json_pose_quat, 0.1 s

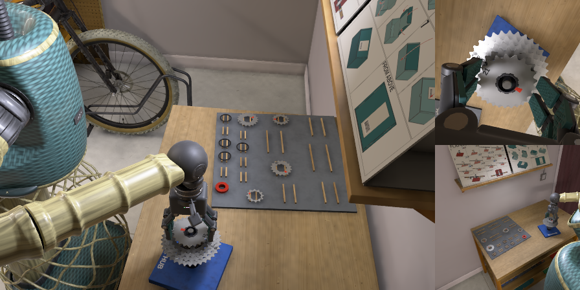R 610 -342 155, 0 0 -100, -100 -10 0, 86. Camera 766 -997 1044, -10 73 -67, 99 15 1
{"arm": {"position": [0.610, -0.342, 0.155], "rotation": [0.001, 0.741, -0.671, 0.002], "gripper": 0.086}}

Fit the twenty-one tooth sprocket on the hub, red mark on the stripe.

{"arm": {"position": [0.610, -0.342, 0.150], "rotation": [0.001, 0.741, -0.671, 0.001], "gripper": 0.077}}
